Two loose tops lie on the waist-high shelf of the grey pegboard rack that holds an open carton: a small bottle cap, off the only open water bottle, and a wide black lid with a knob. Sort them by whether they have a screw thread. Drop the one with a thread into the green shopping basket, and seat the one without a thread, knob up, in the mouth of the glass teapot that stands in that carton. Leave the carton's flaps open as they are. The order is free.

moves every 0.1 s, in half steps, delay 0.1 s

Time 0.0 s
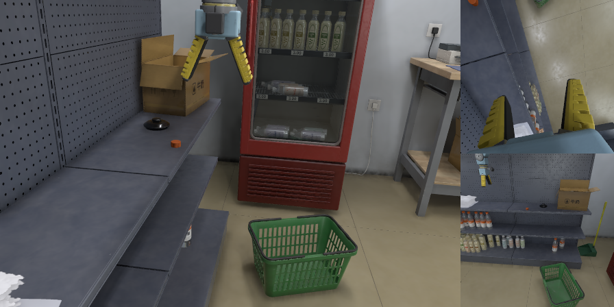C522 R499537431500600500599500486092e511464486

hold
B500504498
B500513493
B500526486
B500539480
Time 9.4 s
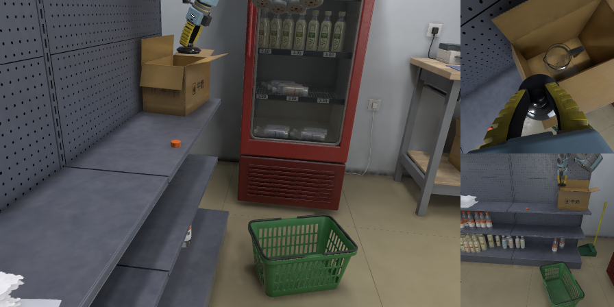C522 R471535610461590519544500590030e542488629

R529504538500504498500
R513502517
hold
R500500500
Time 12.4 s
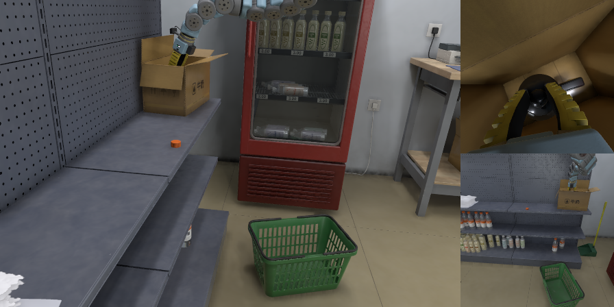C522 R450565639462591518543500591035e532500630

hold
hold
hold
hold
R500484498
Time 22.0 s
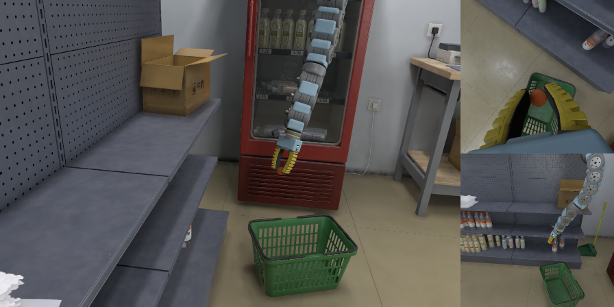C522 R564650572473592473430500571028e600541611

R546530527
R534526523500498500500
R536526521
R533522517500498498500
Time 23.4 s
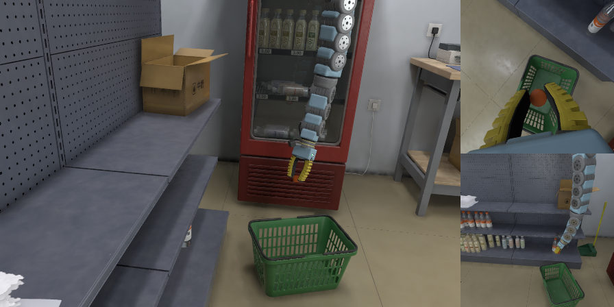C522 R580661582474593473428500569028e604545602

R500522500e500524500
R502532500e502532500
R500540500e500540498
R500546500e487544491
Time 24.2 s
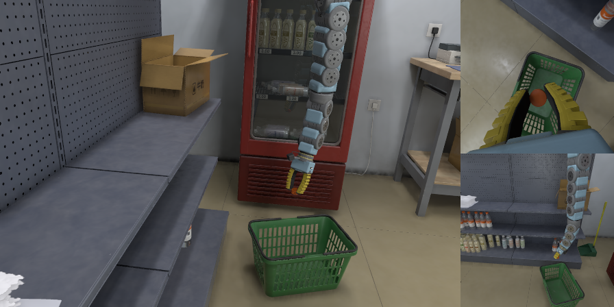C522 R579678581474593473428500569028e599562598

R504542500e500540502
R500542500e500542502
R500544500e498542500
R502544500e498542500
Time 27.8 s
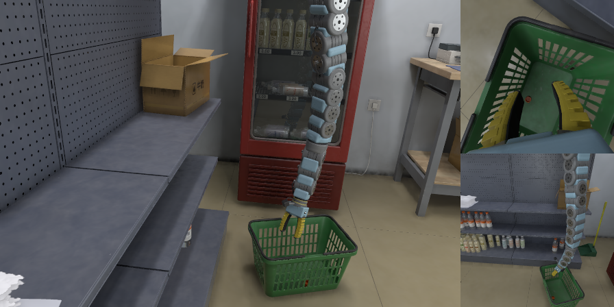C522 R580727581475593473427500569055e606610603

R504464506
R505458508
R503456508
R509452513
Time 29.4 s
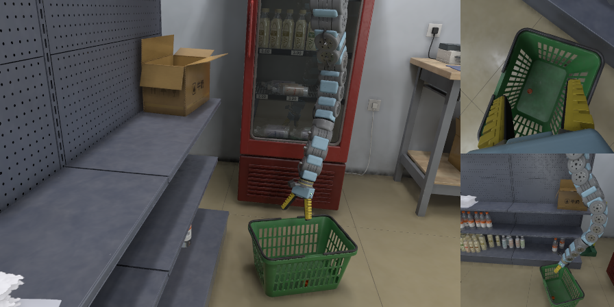C522 R585708587475593473427500569092e616598629

hold
hold
hold
hold
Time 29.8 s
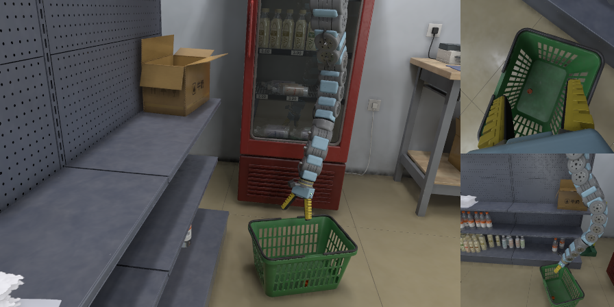C522 R585708587475593473427500569092e616598629

done
